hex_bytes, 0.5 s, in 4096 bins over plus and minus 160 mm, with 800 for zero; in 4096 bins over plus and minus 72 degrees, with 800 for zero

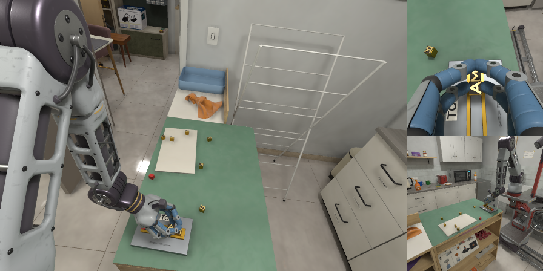R -32 650 261, 70 71 -9, -13 1 -99, 0, tips 18 -5 146, 18 5 146, -18 15 146, -18 -15 146. Base. Camera 730, 7 68 73, 100 -10 0

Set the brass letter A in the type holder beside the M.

7AA7EB85C7A17FF7A2FFF800800800800800800800800800800800800800800800
